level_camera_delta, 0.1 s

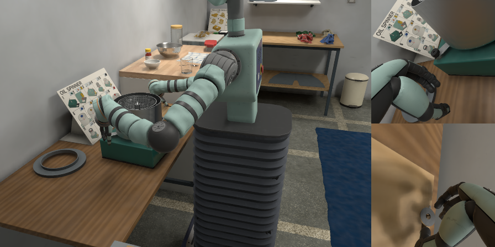R -129 743 1812, 53 82 19, -38 2 93, 24, tips 14 14 91, 14 65 92, 5 37 62. L -311 590 1082, 0 100 1, 47 0 -88, 29, tips 13 -18 104, 20 -60 105, 5 -60 105. Base. Camera 1501, 0 43 90, 100 1 0

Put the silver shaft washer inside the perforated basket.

R500511500500500500499t500500500i500500500m500500500 L500500500500500500499t500500500m500499500 B500500500
